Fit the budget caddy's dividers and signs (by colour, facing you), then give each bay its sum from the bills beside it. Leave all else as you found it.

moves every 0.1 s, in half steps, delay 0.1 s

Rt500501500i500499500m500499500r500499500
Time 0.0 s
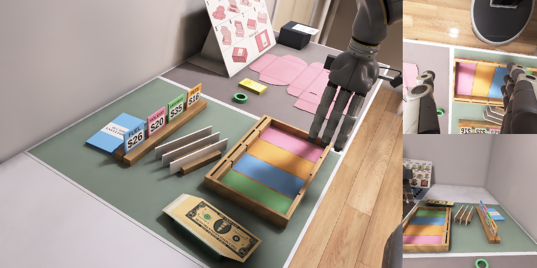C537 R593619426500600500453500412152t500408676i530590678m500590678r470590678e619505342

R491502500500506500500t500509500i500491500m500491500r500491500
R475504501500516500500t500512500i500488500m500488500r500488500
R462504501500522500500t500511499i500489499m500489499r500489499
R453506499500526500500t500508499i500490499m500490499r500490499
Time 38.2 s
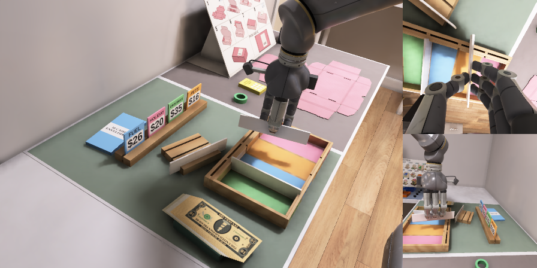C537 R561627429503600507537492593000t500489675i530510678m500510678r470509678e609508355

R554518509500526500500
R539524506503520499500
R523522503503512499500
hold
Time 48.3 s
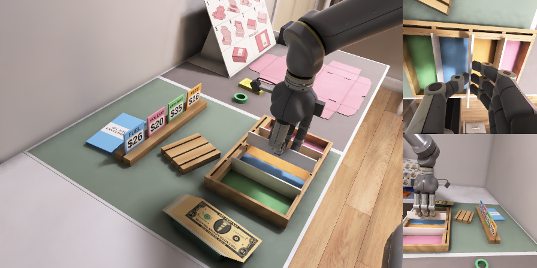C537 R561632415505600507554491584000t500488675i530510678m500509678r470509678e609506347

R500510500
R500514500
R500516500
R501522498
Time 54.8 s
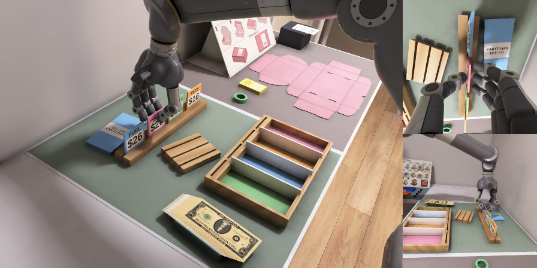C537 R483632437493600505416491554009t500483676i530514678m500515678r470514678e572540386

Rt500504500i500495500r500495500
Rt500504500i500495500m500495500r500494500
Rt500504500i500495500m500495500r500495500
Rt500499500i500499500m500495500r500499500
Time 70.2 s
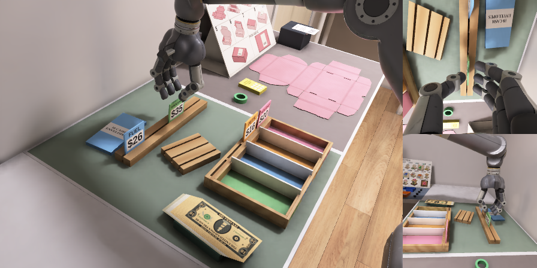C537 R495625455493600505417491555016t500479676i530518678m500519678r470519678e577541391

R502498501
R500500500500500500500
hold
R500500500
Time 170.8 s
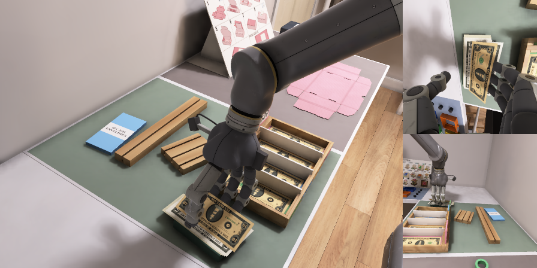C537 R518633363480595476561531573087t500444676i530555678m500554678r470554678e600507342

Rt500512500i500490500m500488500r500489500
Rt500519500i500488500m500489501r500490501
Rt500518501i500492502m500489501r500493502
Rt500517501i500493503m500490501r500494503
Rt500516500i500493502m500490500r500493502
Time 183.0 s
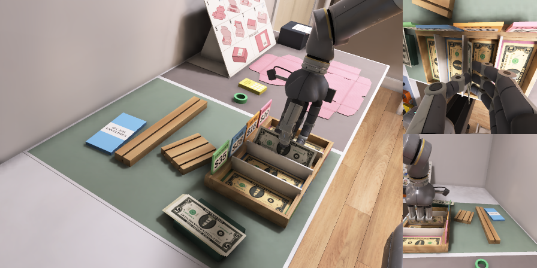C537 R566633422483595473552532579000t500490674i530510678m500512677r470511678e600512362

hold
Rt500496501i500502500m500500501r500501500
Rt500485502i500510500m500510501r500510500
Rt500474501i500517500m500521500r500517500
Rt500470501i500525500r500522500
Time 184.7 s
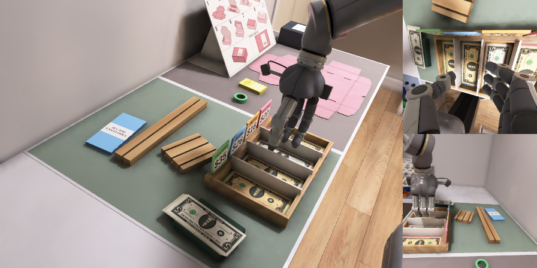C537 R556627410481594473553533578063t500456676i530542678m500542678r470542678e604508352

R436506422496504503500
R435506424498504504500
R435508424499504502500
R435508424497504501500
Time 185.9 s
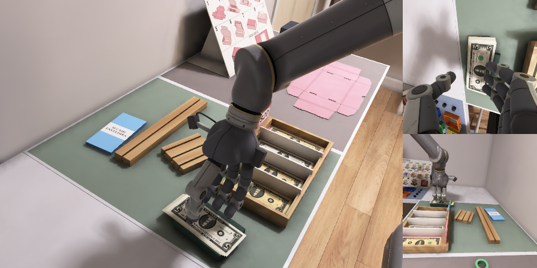C537 R513634360476592470559539571063t500456676i530542678m500542678r470542678e596508342

hold
R500500500
hold
hold
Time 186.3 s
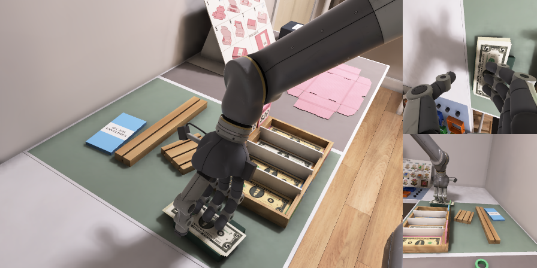C537 R511635357475592470559539571063t500456676i530542678m500542678r470542678e595509342

R500504500
R500508500
R500508500
R502504501
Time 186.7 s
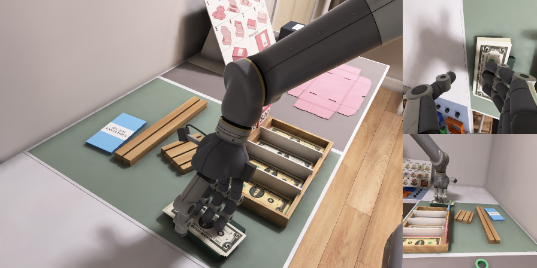C537 R511637357475592470559539571063t500456676i530542678m500542678r470542678e594509342

R505502507
R513500515
R517500520
R519500520
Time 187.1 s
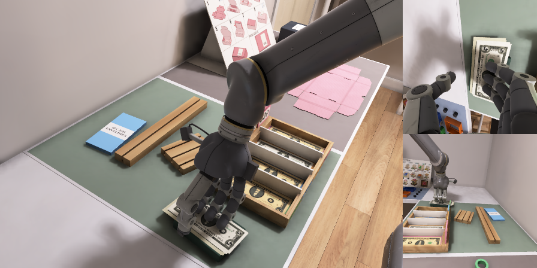C537 R513637360475592470559539571063t500456676i530542678m500542678r470542678e595509343

R514496516
R508490511
R503492504
R500496500
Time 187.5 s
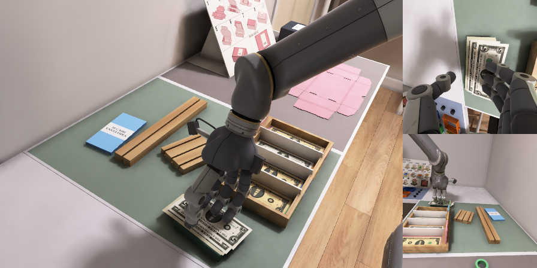C537 R516636362475592470559539571063t500456676i530542678m500542678r470542678e597508343

hold
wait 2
R497500496
R495502493
R496506494
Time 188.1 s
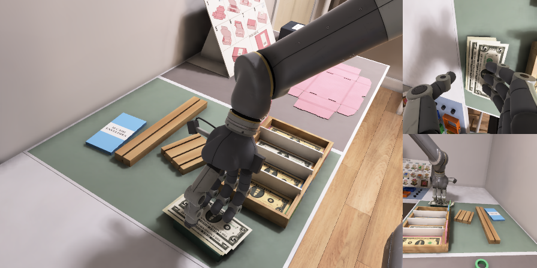C537 R515635362475592470559539571063t500456676i530542678m500542678r470542678e597508343

R499508497
R500506500
R501504503
R503502504
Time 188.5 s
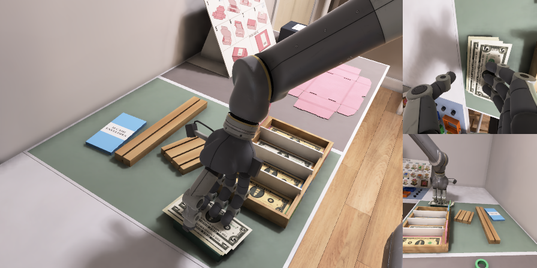C537 R515637361475592470559539571063t500456676i530542678m500542678r470542678e596509343

R505500504
R505494504
R503490504
R501492503
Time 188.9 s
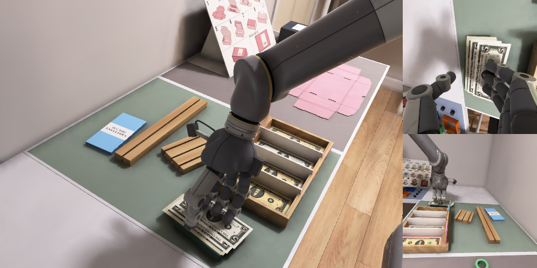C537 R516636362475592470559539571063t500456676i530542678m500542678r470542678e597508343

hold
hold
hold
R507494508504502497500t500492500i500508500m500508500r500508500
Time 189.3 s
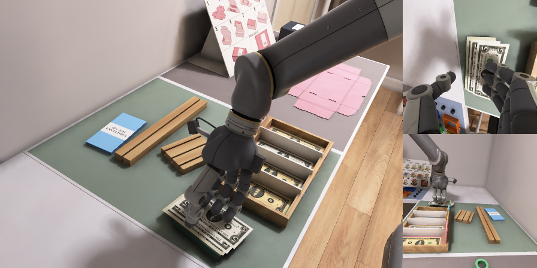C537 R516636362475592470559539571063t500456676i530542678m500542678r470542678e597508343

R513492515507502495500t500487500i500512500m500512500r500512500
R516498517507500495500t500488500
R514508516507498495500m500507500
R513518515504500495500
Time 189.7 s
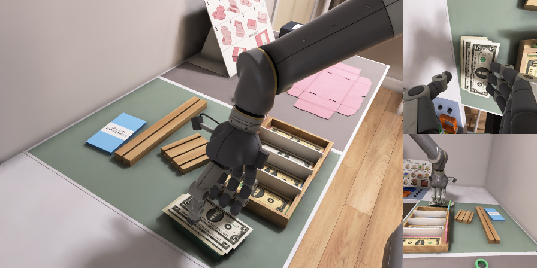C537 R519635366479594475561533572085t500445676i530553678m500553678r470553678e598508342

R510528512504500497500
R505530507
R502526501501500498500
R495516493
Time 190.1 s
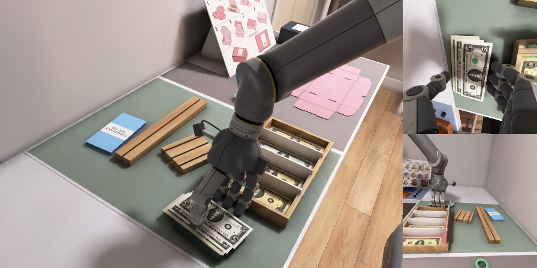C537 R520642368480595476561531573088t500443676i530554678m500554678r470554678e595509344

R488506488
R492492489
R496482494
R495476496
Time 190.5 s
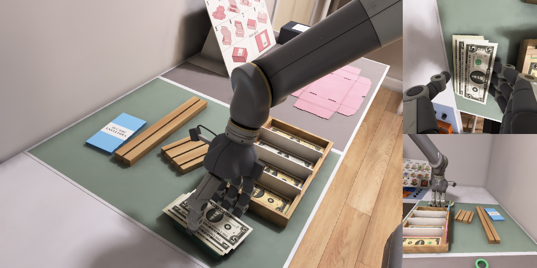C537 R519641365480595476561531573088t500443676i530554678m500554678r470554678e595509343

R493472492
R487470485
R485470481
R490482488
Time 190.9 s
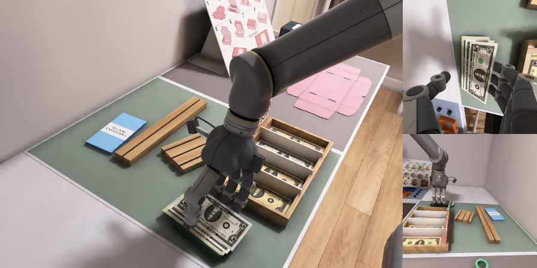C537 R516634363480595477561531573088t500443676i530554678m500554678r470554678e598508341

R497494496
hold
hold
Rt500522500i500487500m500487500r500487500
Rt500519501i500493502m500489501r500493502
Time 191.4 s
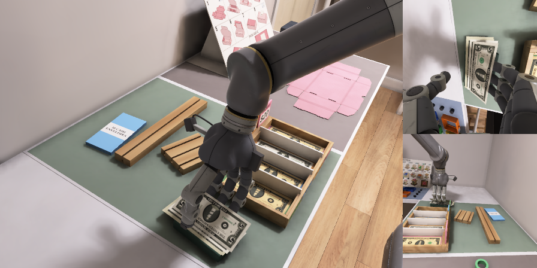C537 R516633362480595476561531573084t500446676i530553678m500553678r470553678e598508340

Rt500518501i500493503m500489501r500493503
Rt500517501i500493503m500490501r500494503
Rt500517499i500491501m500490500r500491501
Rt500517499i500489500m500489500r500489500
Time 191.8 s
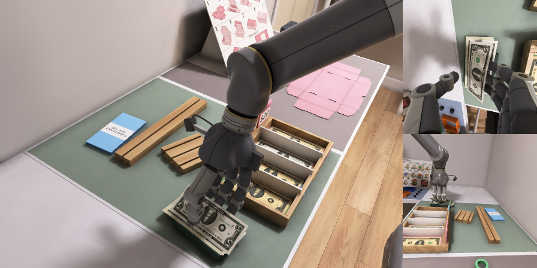C537 R516633362480595476561531573047t500468677i530542681m500539679r470543681e598508340

Rt500518498i500488500m500489500r500489500
Rt500517498i500489500m500490500r500489500
Rt500514497i500489499m500489499r500489499
Rt500509498i500489499m500489499r500489499
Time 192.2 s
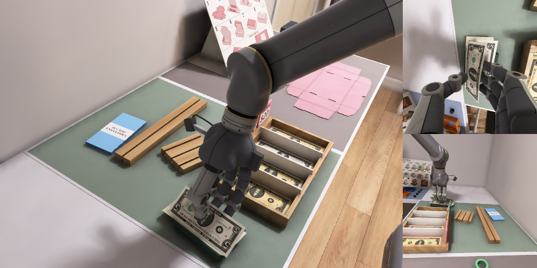C537 R516633362480595476561531573017t500487675i530529681m500527679r470530681e598508340

Ri500489499m500489499r500489499
Ri500489499m500489498r500490499
Ri500489499m500489498r500490499
Ri500491498m500489497r500490498
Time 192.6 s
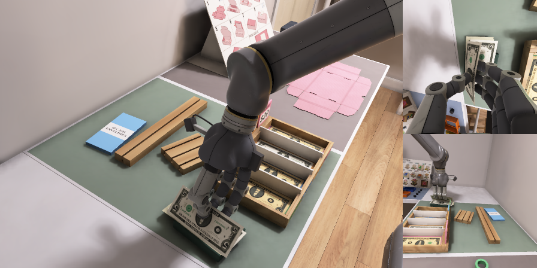C537 R516633362480595476561531573000t500491674i530517680m500514677r470518679e598508340

hold
R500494500
R501472503
R505450507
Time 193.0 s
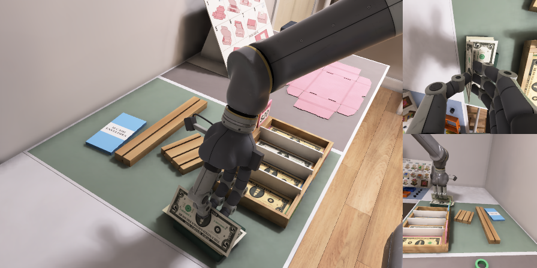C537 R516631362480595476561531573000t500490674i530511678m500513678r470511678e600507340

R523436522500498500500
R538432541500496500500
R550440558500496500500
R556452563498496499500
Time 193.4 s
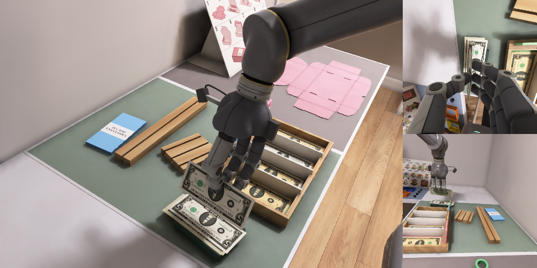C537 R523617371480595476560531574000t500490674i530511678m500513678r470511678e609505337

R560460568498494499500
R563464571
R563468571500496500500
R563474571500496500500
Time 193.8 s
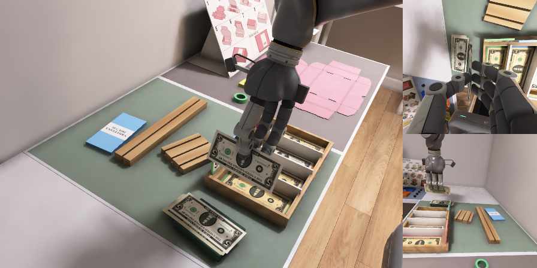C537 R537608386480595475557532576000t500490674i530511678m500513678r470511678e614505337

R565484572498494499500
R565500572498494499500
R559526567498494499500
R551550556501494498500
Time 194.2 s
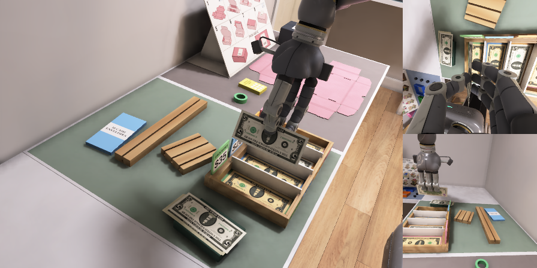C537 R551609401481594473554533578000t500490674i530511678m500513678r470511678e612505342

R532570538501496498500
R517578520500496500500
R506570505
R499556497
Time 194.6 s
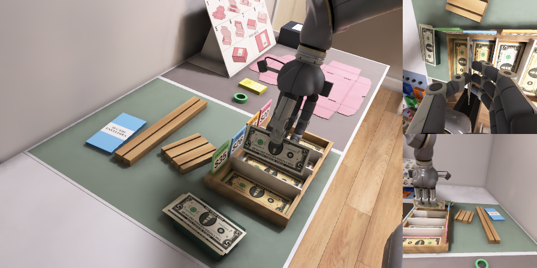C537 R556624407482594472551533579000t500490674i530511678m500513678r470511678e605508350

R497548492
R495540491
R496522494
hold
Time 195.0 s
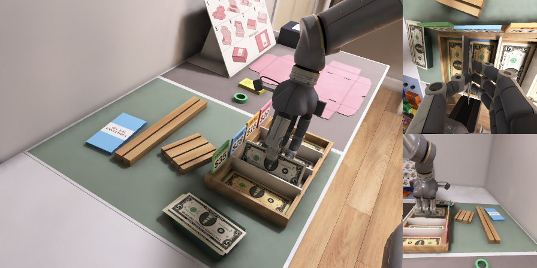C537 R555633405482595472551533579000t500490674i530511678m500513678r470511678e601509352

hold
hold
R500500500t500496501i500501500m500499500r500501500
Rt500485501i500509500m500509500r500510500
Rt500474501i500517500m500520500r500518500
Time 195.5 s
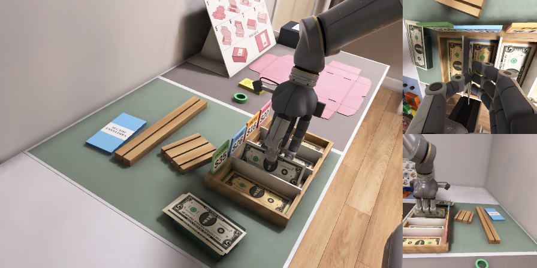C537 R555633405482595473551532579000t500489675i530512678m500512678r470511678e602509352

Rt500470500i500522500m500525500r500522500
Rt500475500i500525500m500524500r500524500
Rt500485500
Rm500508500
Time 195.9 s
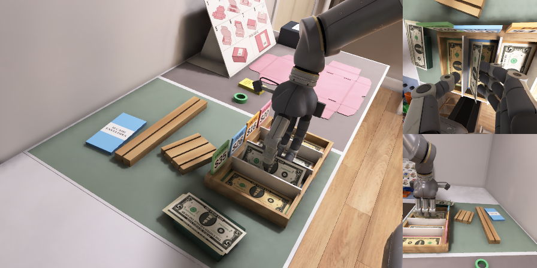C537 R555633405482595473551532579055t500460676i530536678m500538678r470535678e602509352

hold
Rr500502500
R499486497
R495464496
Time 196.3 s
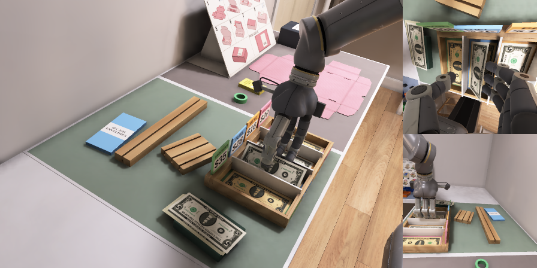C537 R555632405482595473551532579063t500456676i530543678m500542678r470542678e602509351

R477462475500502500500
R450480449497504501500
R434498430497504501500
R430506425497506501500
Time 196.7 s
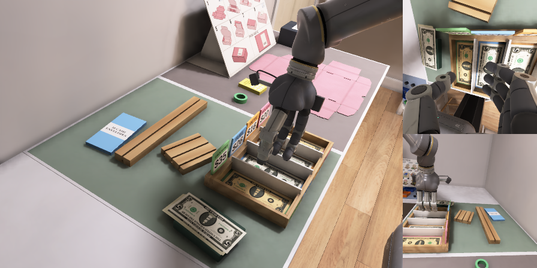C537 R548626397481594472553533578063t500456676i530543678m500542678r470542678e605507346

R431510424496506503500
R430510425496506503500
R431512426496506503500
R431512426498506504500
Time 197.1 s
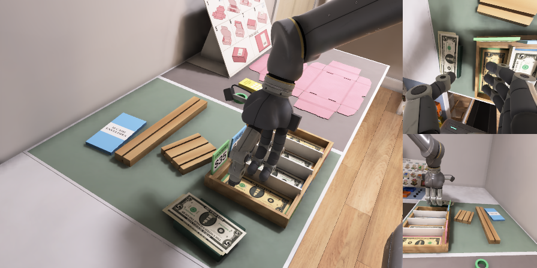C537 R532628380479594471556535575064t500456676i530543678m500542678r470542678e603507343

R431514426498506504500
R431516426496508505500
R440520437
R452526452498504504500
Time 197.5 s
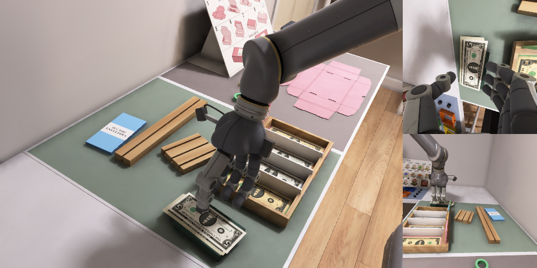C537 R516632364476593470559538571064t500456676i530543678m500542678r470542678e597508341

R472520471
R490508488
hold
hold
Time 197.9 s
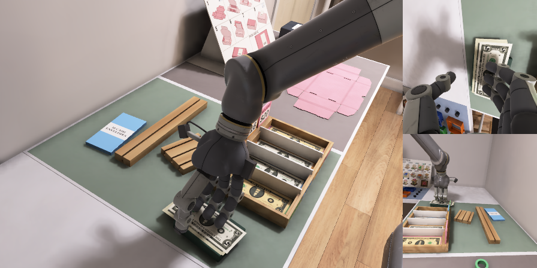C537 R511635358475592470559539570064t500456676i530543678m500542678r470542678e595509341

hold
hold
R500506500
R498510499
R498508499
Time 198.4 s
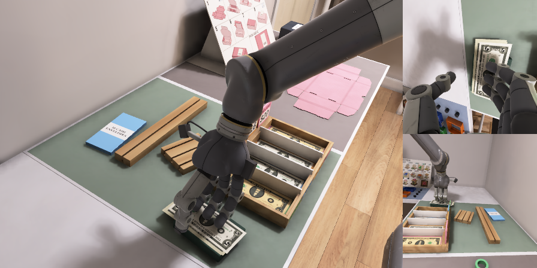C537 R511636358475592470559539570064t500456676i530543678m500542678r470542678e594509342

R501502503
R507500508
R513500515
R516500517
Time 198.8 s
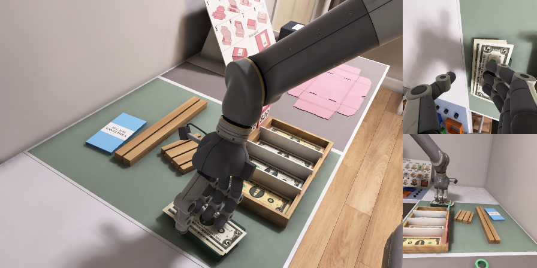C537 R512637360475592470559539570064t500456676i530543678m500542678r470542678e594509342

R514498516
R508494511
R504490506
hold
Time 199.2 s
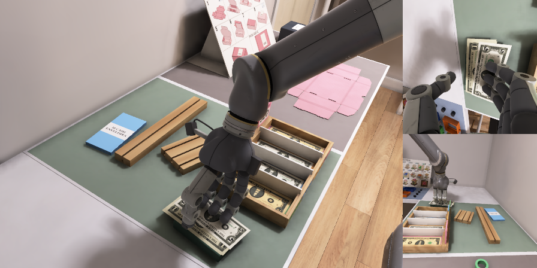C537 R514636363475592470559539570064t500456676i530543678m500542678r470542678e596509342

hold
hold
hold
R496500494
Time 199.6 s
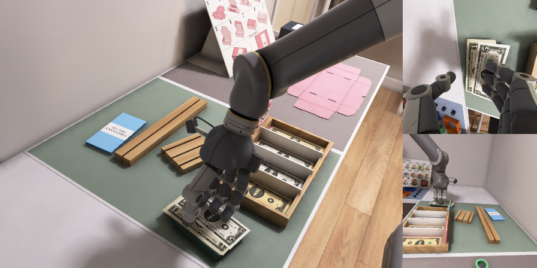C537 R514636363475592470559539570064t500456676i530543678m500542678r470542678e596508342

R494500490
R495506491
R499510497
hold
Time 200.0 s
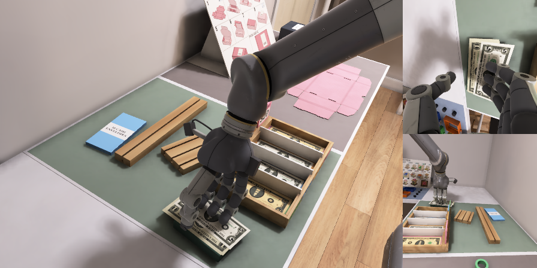C537 R514637361475592470559539570064t500456676i530543678m500542678r470542678e595509342

R501502503
R505500504
R505500507
R504494506
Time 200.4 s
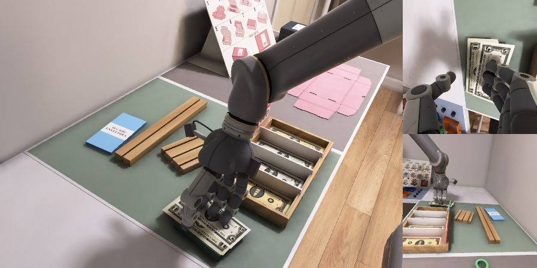C537 R514637362475592470559539570064t500456676i530543678m500542678r470542678e595509342

R503490504
R502492501
hold
hold
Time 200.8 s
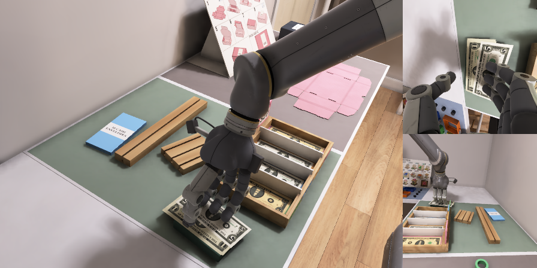C537 R515636363475592470559539570064t500456676i530543678m500542678r470542678e596508342

R509496509504500497500t500496500i500504500m500504500r500504500
R517492520507500495500t500488500i500512500m500512500r500512500
R518496522507500495500t500488500
R516506521505500494500
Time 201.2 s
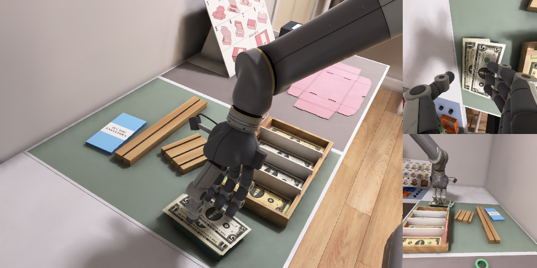C537 R518635366477594474560535572080t500448676i530551678m500551678r470551678e597508342

R515520519505500494500
R511528514
R505530507503500499500
R502526501
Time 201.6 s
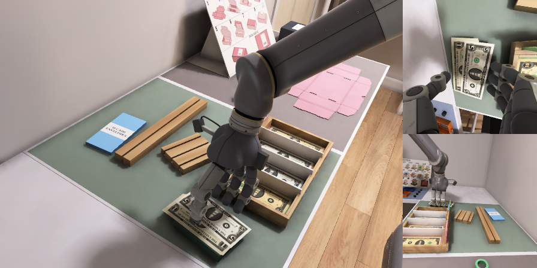C537 R520640369480595476561531573087t500444676i530554678m500554678r470554678e595509343

R492516489
R486506484
R489494486
R495482493
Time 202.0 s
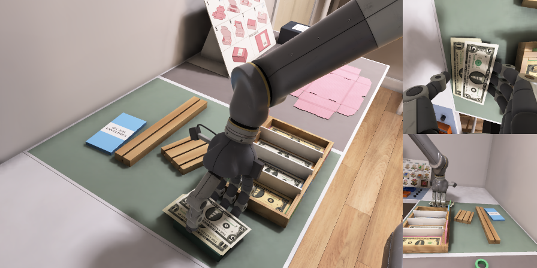C537 R518642366480595477561531573087t500444676i530554678m500554678r470554678e593509343

R495474496
R493472492
R489470486
R488470483
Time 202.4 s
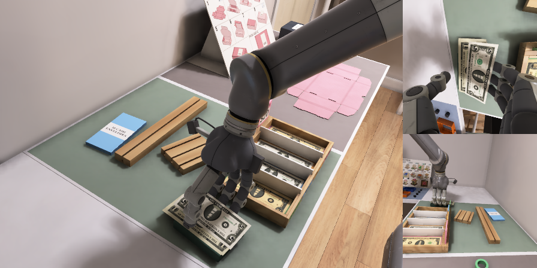C537 R516636365480595477561531573087t500444676i530554678m500554678r470554678e596508341

R492482489
R497494496
hold
hold
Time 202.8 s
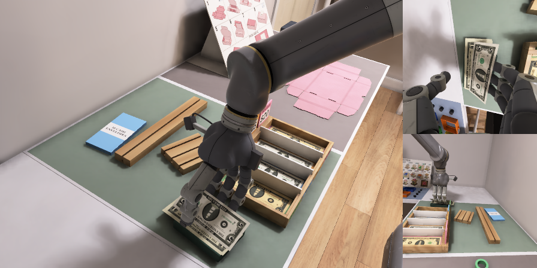C537 R515633363480595477561531573087t500444676i530554678m500554678r470554678e598508340

Rt500511500i500488500m500489500r500489500
Rt500518501i500490501m500490501r500490501
Ri500493502m500490501r500493502
Rt500516501i500494502m500491501r500494502
Rt500516500i500493502m500490501r500493502
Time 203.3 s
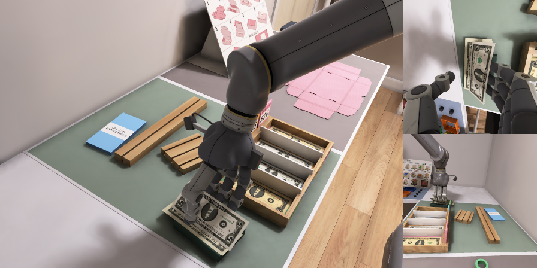C537 R515633363480595477561531573063t500458677i530546679m500544679r470546679e597508340

Rt500516500i500491501m500490501r500491501
Rt500516499i500490501m500490500r500491501
Rt500516498i500490500m500489499r500490500
Rt500517498i500490500m500489499r500490500
